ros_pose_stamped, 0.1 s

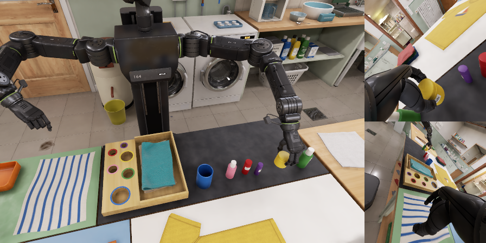R 332 -438 172, 0 0 -100, 57 82 0, 33, tips 13 8 104, 13 70 105, 6 37 62, -8 34 55, -18 33 50. L 608 447 86, 0 0 -100, -100 -2 0, 42, tips 13 -13 104, 20 -67 105, 5 -67 105, -8 -35 48, -18 -35 43. Base. Camera 974 -54 715, -71 18 -69, 23 97 2
right_pose: {position: {x: 0.3322, y: -0.4376, z: 0.1722}, orientation: {x: 0.300, y: 0.954, z: 0.000, w: 0.001}}
right_gripper: {position: 0.0328}
right_thumb: {thumb_x: 0.0127, thumb_y: 0.0081, thumb_z: 0.1044}
right_index: {index_x: 0.0127, index_y: 0.0704, index_z: 0.1052}
right_middle: {middle_x: 0.0056, middle_y: 0.0367, middle_z: 0.0624}
right_ring: {ring_x: -0.0085, ring_y: 0.0341, ring_z: 0.0553}
right_little: {little_x: -0.0182, little_y: 0.0328, little_z: 0.0502}
left_pose: {position: {x: 0.6079, y: 0.4474, z: 0.0860}, orientation: {x: 0.714, y: -0.700, z: 0.001, w: 0.002}}
left_gripper: {position: 0.0416}
left_thumb: {thumb_x: 0.0126, thumb_y: -0.0130, thumb_z: 0.1042}
left_index: {index_x: 0.0204, index_y: -0.0674, index_z: 0.1052}
left_middle: {middle_x: 0.0053, middle_y: -0.0670, middle_z: 0.1053}
left_ring: {ring_x: -0.0083, ring_y: -0.0346, ring_z: 0.0477}
left_little: {little_x: -0.0182, little_y: -0.0352, little_z: 0.0433}
base: {forward: 0.0000, left: 0.0000, turn_left: 0.000}

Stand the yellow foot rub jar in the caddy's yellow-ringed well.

right_pose: {position: {x: 0.3321, y: -0.4377, z: 0.1721}, orientation: {x: 0.300, y: 0.954, z: 0.001, w: 0.001}}
right_thumb: {thumb_x: 0.0128, thumb_y: 0.0075, thumb_z: 0.1045}
right_index: {index_x: 0.0127, index_y: 0.0707, index_z: 0.1053}
right_middle: {middle_x: 0.0056, middle_y: 0.0367, middle_z: 0.0625}
right_little: {little_x: -0.0179, little_y: 0.0328, little_z: 0.0503}
left_pose: {position: {x: 0.6070, y: 0.4450, z: 0.0882}, orientation: {x: 0.714, y: -0.700, z: 0.001, w: 0.002}}
left_gripper: {position: 0.0266}
left_thumb: {thumb_x: 0.0131, thumb_y: -0.0289, thumb_z: 0.1013}
left_index: {index_x: 0.0198, index_y: -0.0605, index_z: 0.1043}
left_middle: {middle_x: 0.0052, middle_y: -0.0579, middle_z: 0.1034}
left_ring: {ring_x: -0.0089, ring_y: -0.0351, ring_z: 0.0472}
left_little: {little_x: -0.0178, little_y: -0.0344, little_z: 0.0438}
